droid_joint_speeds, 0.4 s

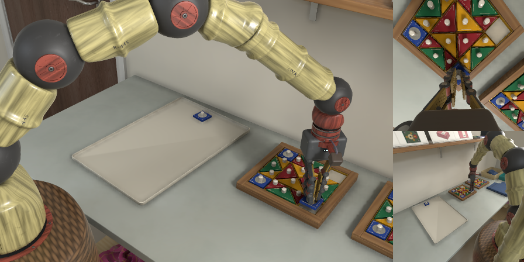R joints 20 40 23 66 0 50 -80, 699 -247 65, 0 0 -100, 87 -50 0, 10. Torso joints 170. Base. Camera -62 -757 832, 51 66 -56, 80 -61 1

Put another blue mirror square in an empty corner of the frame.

[0.00, 0.04, 0.01, -0.02, 0.00, -0.04, 0.00, 0.94, 0.000, 0.000, 0.000, 0.000]
